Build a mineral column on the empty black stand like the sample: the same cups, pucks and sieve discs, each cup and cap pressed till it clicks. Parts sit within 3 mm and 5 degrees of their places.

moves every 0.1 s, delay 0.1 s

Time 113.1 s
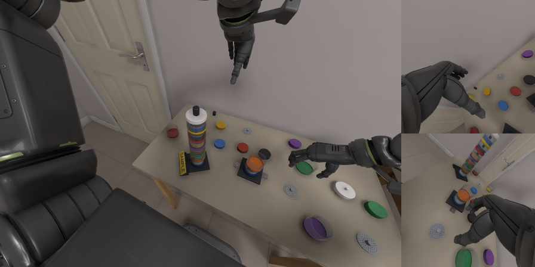C549 R584596295499600501417499556063t513502604i520577605m505577605r491534556l482533550e625543213 L525541339500600500456500410081t513510603i518411604m503410605r489410602l476412586e438499310

R568510473500508499500
R567511474500508499500
R567512474499508499500
R567514474499507499500
R567516474499507499500
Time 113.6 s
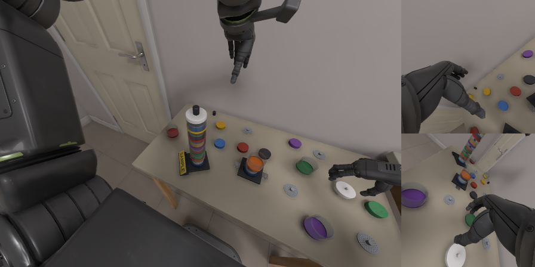C549 R612600285499600501424499565063t513502604i520577605m505577605r491534556l482533550e624549198 L525541339500600500456500410081t513510603i518411604m503410605r489410602l476412586e438499310

R566518474499507499500
R560520476499507499500
R551521479500506499500e499502499
R538520485500505499500
R524518491
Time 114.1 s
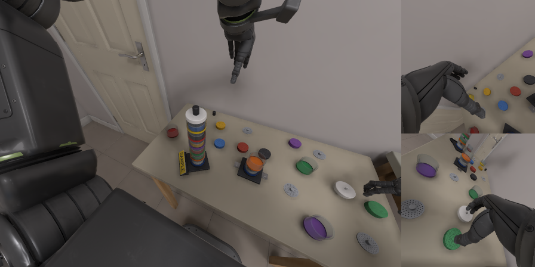C549 R635609276499600501430499571063t513502604i520577605m505577605r491534556l482533550e623552195 L525541339500600500456500410081t513510603i518411604m503410605r489410602l476412586e438499310

R512514495
R504510498
hold
hold
hold
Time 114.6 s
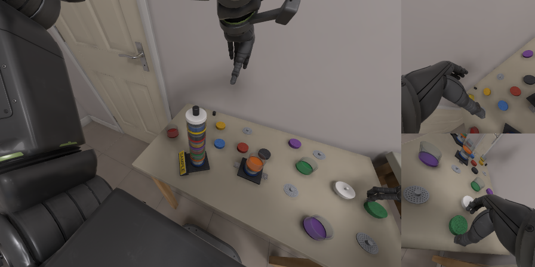C549 R638613275500600500431500572063t513502604i520577605m505577605r491534556l482533550e624552196 L525541339500600500456500410081t513510603i518411604m503410605r489410602l476412586e438499310

hold
hold
hold
R498499500
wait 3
R498509500t500504500i500497500m500497500
R498518501t500506500i500495500m500495500
R499521501t500506500i500495500m500495500
R499516501t500506500i500495500m500495500
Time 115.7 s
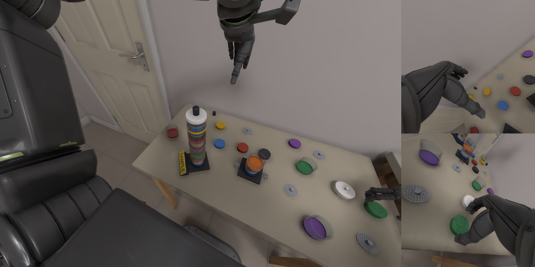C549 R638617275500600500431500572055t513506604i520573605m505573605r491534556l482533550e624553197 L525541339500600500456500410081t513510603i518411604m503410605r489410602l476412586e438499310

R499509500t500505500i500495500m500495500
R498503500500500500500t500505500i500495500m500495500
Rt500504500i500495500m500495500
Rt499500500i500495500m500495500
Rt500502500i500499500m500499500
